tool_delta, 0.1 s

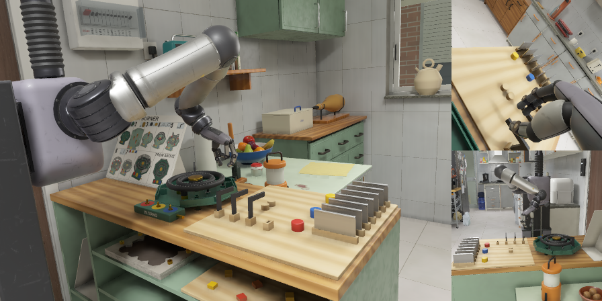R -20 240 1001, 4 100 7, 91 0 -40, 18, tips 12 24 105, 20 55 106, 5 54 106, -8 34 56. Base. Camera 390, -2 20 98, 100 8 0

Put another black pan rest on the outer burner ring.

R452557505500495517501t500500500i500501500m500500500r500500499 B500500500
